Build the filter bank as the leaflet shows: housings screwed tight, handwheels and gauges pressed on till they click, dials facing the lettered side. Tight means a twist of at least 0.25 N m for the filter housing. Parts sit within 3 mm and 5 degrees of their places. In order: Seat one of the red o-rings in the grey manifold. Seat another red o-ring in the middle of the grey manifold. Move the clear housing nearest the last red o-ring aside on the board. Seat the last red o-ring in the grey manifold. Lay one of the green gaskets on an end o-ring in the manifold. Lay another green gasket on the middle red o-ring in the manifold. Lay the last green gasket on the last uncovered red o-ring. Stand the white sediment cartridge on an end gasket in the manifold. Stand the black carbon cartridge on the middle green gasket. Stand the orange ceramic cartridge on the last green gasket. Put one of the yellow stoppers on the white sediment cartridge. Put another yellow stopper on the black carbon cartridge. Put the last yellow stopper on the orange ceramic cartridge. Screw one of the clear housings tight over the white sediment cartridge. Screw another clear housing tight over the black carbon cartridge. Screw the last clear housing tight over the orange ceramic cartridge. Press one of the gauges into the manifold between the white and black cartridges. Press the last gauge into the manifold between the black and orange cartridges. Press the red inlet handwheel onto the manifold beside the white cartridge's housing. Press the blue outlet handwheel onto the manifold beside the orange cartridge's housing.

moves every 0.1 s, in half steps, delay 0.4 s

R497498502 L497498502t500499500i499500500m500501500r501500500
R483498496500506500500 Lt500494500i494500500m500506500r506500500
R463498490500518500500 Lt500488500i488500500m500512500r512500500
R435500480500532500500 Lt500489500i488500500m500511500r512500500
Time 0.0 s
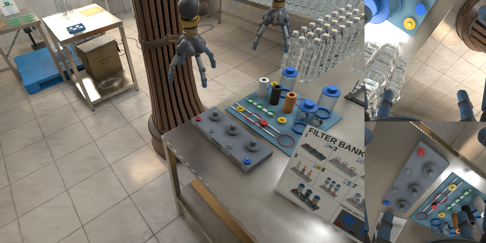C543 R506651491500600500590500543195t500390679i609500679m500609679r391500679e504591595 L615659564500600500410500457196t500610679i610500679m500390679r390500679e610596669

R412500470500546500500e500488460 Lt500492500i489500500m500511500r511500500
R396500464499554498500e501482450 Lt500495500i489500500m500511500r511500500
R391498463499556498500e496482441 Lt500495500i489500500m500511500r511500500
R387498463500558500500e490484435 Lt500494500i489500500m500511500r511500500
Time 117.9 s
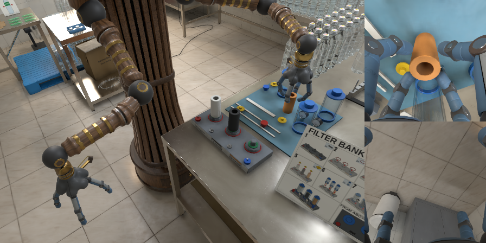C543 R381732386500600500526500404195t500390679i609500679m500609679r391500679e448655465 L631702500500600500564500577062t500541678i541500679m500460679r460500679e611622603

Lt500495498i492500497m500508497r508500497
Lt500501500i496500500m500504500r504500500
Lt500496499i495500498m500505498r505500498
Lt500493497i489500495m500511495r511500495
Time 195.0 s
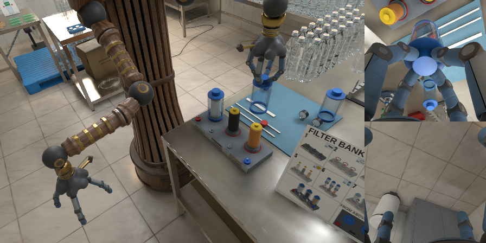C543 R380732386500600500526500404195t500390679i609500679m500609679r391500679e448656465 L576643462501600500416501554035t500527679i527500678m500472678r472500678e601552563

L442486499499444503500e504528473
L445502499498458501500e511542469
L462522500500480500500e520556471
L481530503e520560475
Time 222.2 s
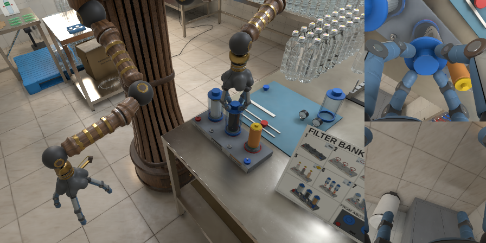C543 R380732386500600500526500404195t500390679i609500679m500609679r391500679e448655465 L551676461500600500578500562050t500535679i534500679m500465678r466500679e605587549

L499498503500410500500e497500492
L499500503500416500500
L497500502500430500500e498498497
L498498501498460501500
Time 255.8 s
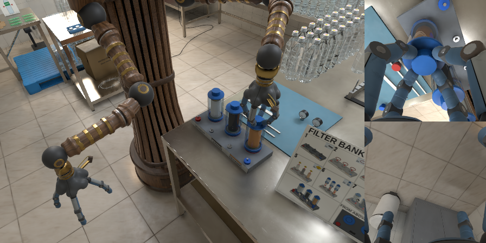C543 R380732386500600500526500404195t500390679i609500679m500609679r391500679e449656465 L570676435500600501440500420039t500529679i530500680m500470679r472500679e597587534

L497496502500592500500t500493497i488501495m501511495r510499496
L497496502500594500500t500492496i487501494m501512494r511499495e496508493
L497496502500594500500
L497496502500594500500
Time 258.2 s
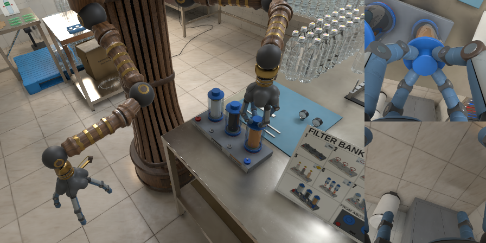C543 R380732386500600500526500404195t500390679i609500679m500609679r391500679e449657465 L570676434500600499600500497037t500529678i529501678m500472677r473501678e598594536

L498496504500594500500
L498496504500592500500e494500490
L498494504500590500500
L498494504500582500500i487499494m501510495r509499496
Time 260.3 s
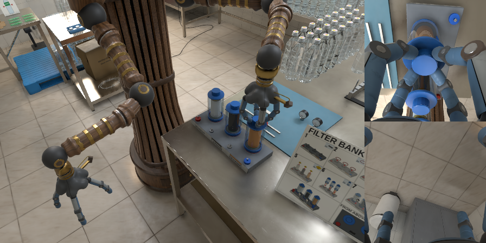C543 R380732386500600500526500404195t500390679i609500679m500609679r391500679e449656465 L570676435499600500489500401038t500529678i530501678m501472678r473501678e598596536

L498500501500422500500i502500500m500498500e495502492
L499498503500414500500i501500500
L499498503500410500500t500501500i501499500m500498500r497500500e496502493
L498500504500408500500t500502500m499497500r496500500
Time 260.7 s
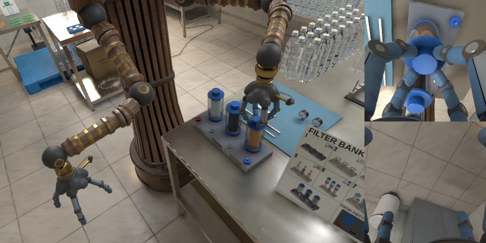C543 R380732386500600500526500404195t500390679i609500679m500609679r391500679e449656465 L570676435499600500506500400042t500531678i532501678m501470678r471500678e598596536

L497498502500410500500m499498501r497500501e495500492
L498498501500410500500m499498501r498500501
L498496501500408500500t500501501i501500501e495500492
L498498504500408500500
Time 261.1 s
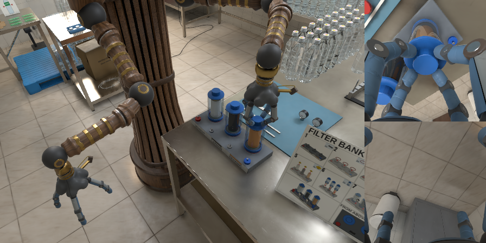C543 R380732386500600500526500404195t500390679i609500679m500609679r391500679e449656465 L570676435500600500566500425046t500533678i533501678m501468678r469500678e598595536

L499498503500410500500i501500500e495498492
L499500503500410500500
L498498501500410500500e494500490
L497498502500408500500
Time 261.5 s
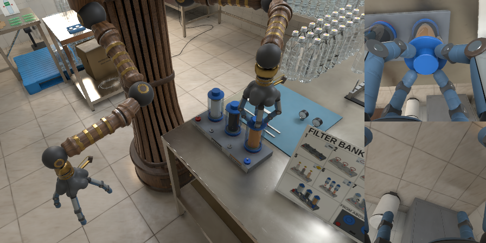C543 R380732386500600500526500404195t500390679i609500679m500609679r391500679e449656465 L570676434500600499599500486050t500535679i534500679m500466679r466500679e598595536

L497496502500408500500e494500490
L499498503501410502500e494498490
L499498503501410502500
L498498501500410500500e494502490
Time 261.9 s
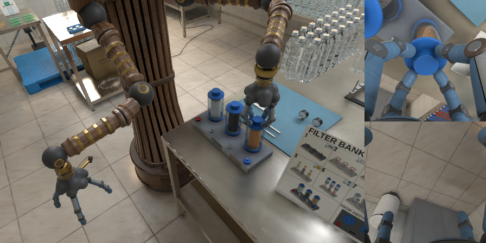C543 R380732386500600500526500404195t500390679i609500679m500609679r391500679e449656465 L570676435500600499585500553050t500535679i535500679m500466679r466500679e598594536

L498498501499410498500
L498496501500408500500e494498490
L499498503500408500500
L499498503500416500500e495500492
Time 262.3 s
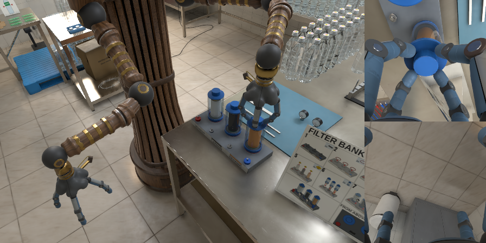C543 R380732386500600500526500404195t500390679i609500679m500609679r391500679e449656465 L570676435500600500530500595050t500535679i535500679m500466679r466500679e598593535

L497498502500428500500
L498498501500454500500
L499498503500482500500
L499498503
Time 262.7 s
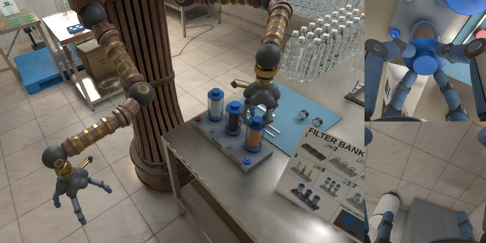C543 R380732386500600500526500404195t500390679i609500679m500609679r391500679e449656465 L570676435500600500462500592050t500535679i535500679m500466679r466500679e598592535

hold
hold
hold
hold
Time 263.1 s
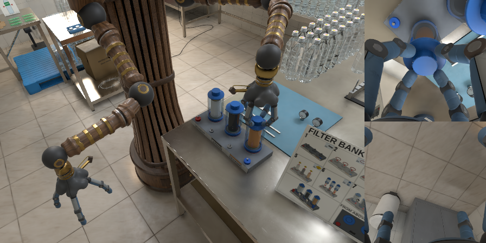C543 R380732386500600500526500404195t500390679i609500679m500609679r391500679e449656465 L570676435500600501437500578050t500535679i535500679m500466679r466500679e597592535

L497500502
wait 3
Lt500495500i496500500m500504500r504500500
Lt500489500i490500500m500510500r510500500
L498498501498502501500t500498499i498500499m500502499r502500499
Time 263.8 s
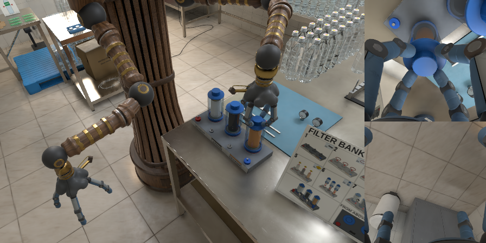C543 R380732386500600500526500404195t500390679i609500679m500609679r391500679e449656465 L569676435500600501437500578050t500535679i535500679m500466679r466500679e597592535

L498498501498506501500t500495497i492500496m500509496r508500496e496498493
L497500502500526500500t500492494i488500493m500515492r515499492
L497498502500552500500t500489495i485500493m500517492r517499492
L497496502500572500500t500490495i484500493m501518491r518498491e496506493
L497496502500586500500
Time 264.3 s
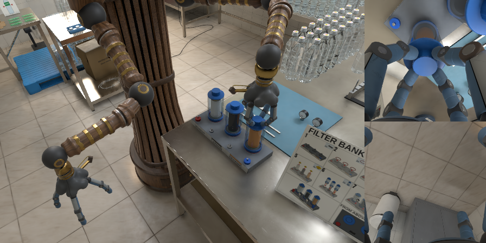C543 R380732386500600500526500404195t500390679i609500679m500609679r391500679e449656465 L570676435500600500438500579041t500529679i529500678m500469679r470501679e598592535

L497496502500592500500
L497496502500592500500r518498491e496508493
L497496502500580500500
L497496502500566500500
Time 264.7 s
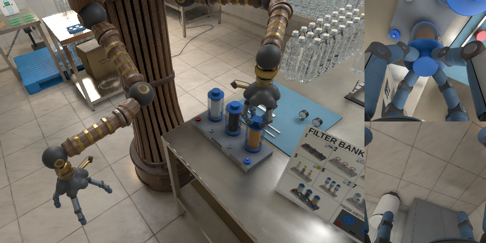C543 R381732386500600500526500404195t500390679i609500679m500609679r391500679e449656465 L570676435500600500477500597036t500527677i527500677m499471678r471502678e598592535

L497496502500560500500e495504492
L496496500499560498500
L496496500499558498500
L496496500500558500500e495506492
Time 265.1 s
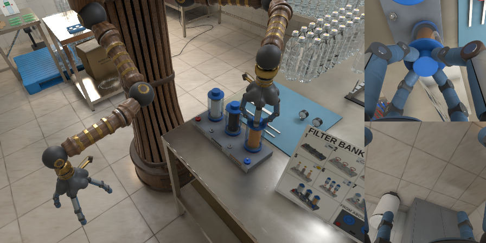C543 R381732386500600500526500404195t500390679i609500679m500609679r391500679e449656465 L570676435500600500540500592036t500527677i527500677m499471678r471502678e598593535

L496496500500558500500
L496496500500558500500
L497496502498560501500i485500493m502517492r518496492e497502495
L496496500498560501500
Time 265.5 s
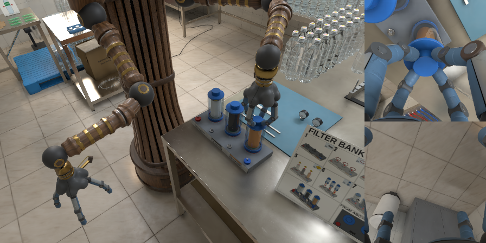C543 R380732386500600500526500404195t500390679i609500679m500609679r391500679e449656465 L570676435501600500576500565036t500527677i527500677m499472678r471502678e598594535

L494494502500558500500
L494496502500558500500
L494496502500558500500e495502492
L494496502500560500500
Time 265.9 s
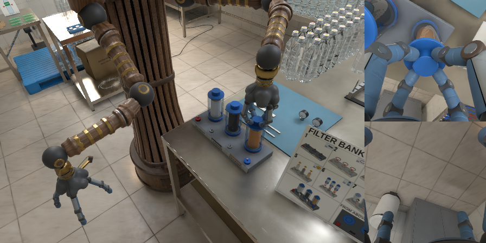C543 R380732386500600500526500404195t500390679i609500679m500609679r391500679e449657465 L570677435500600500597500524036t500527677i527500677m499472678r471502678e598594535

L494496502500560500500
L494496502500558500500i485504493m506516492r518492491
L494496502498548501500e496500493
L494496502498532501500i486509492m511516492r517487491
